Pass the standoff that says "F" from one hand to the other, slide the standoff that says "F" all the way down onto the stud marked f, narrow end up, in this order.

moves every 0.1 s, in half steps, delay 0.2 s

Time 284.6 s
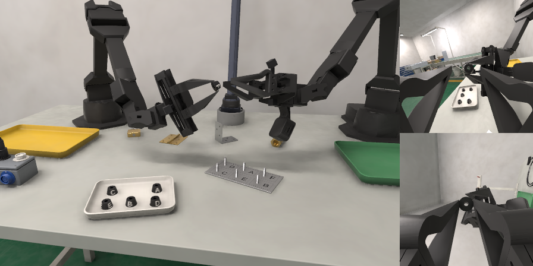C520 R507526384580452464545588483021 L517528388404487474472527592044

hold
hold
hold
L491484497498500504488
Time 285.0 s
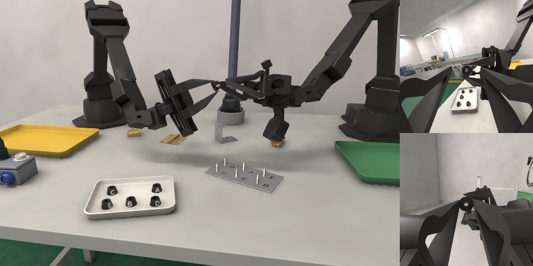C520 R507526384580452464545588483021 L515528388405486473471526592044

L487486495501500504500
L484488494
L484490494
L485490496499500503500
L488488496
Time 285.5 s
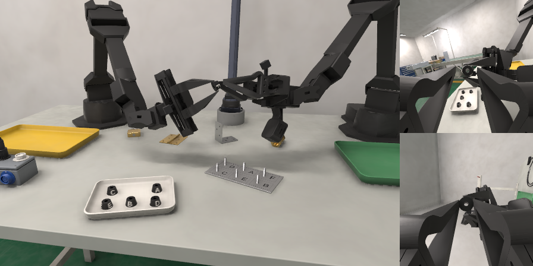C520 R507526384580452464546587483021 L514528387405486473470526592032

L491486497499500503500
hold
hold
hold
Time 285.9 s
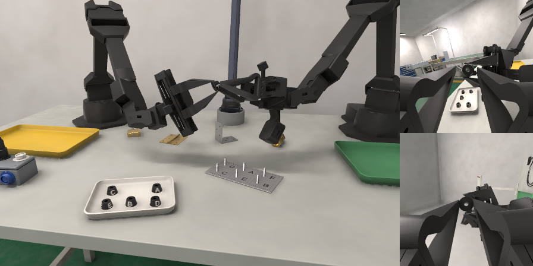C520 R507526384580452464546587483021 L513529387405486473470526592032

L498478501
L498474501496500505493
L498472501
L498472501496500505493
L498472501496500505493
L500472500497500507493
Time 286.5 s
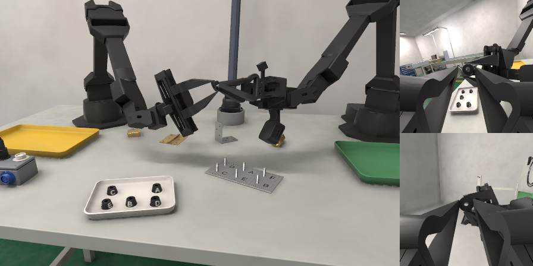C520 R507526384580452464546587483021 L513529387405487473470526592022

hold
L502472499497500507493
hold
hold
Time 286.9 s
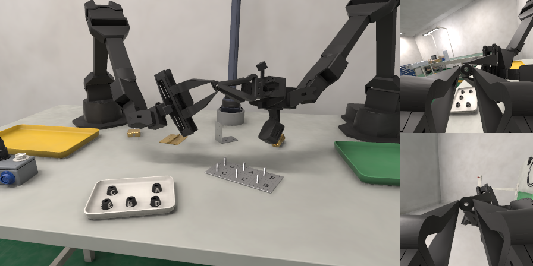C520 R507526384580451464546587483021 L513529387405487473471526592018

R501482502498500497519
hold
hold
hold
hold
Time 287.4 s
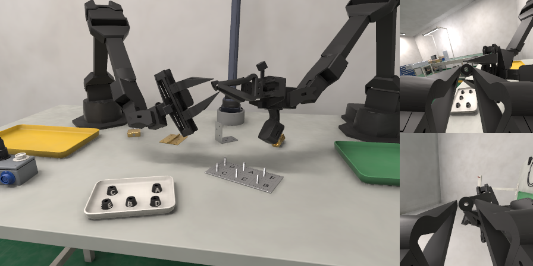C520 R507526384580451464546587483037 L513529387405486473471526592018

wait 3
R488480508495500496500
R475480513493500497500 L506476498498500504500
R457482522489500502500 L528480498500502500500
R442484528482500510500 L551488496504504495500
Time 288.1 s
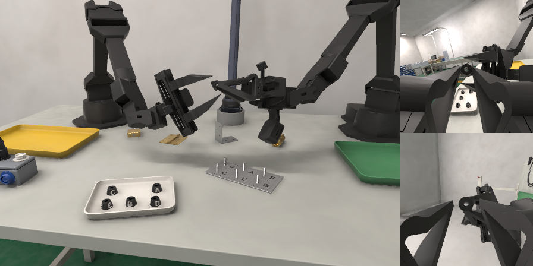C520 R506527385580451464546587484040 L513529387405486473471526592018

R435484533476500521500 L564496495509508484500
R433484534470498530500 L566490493512510475500
R433488537467498537500 L561494494513510467500
R432490539468498542500 L559498494514510464500
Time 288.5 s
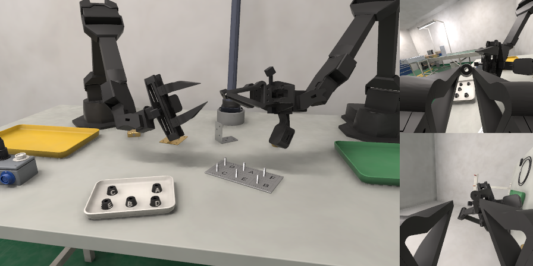C520 R498531388585458467536591478040 L519535387403497477477522595018

R431486540469498543500 L555496491511508463500
R429482542467496544500 L551492489510506462500
R429478542467496544500 L550494488509504460500
R430478543467496544500 L549498486506502459500
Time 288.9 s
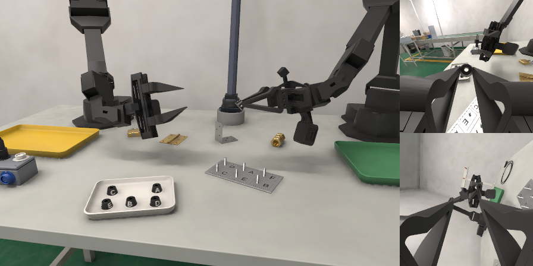C520 R489534394593475474515593466040 L527540386404522483486514598018

R430478543467498544500 L545500484504500461500
R432478542469498546500 L542506483504498461500
R440480536469498546500 L534518486505498458500
R452480528469498546500 L526528489507498457500
